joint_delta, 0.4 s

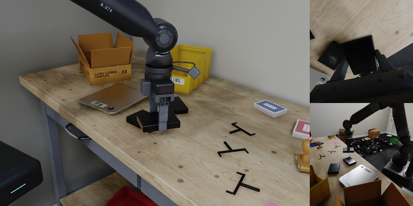R joints -37 21 10 102 -5 57 -1, 435 384 971, 0 0 -100, 77 -64 0, 72. Camera 827 -228 1354, -50 76 -42, 83 55 1

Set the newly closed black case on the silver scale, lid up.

R422482527523494498607490
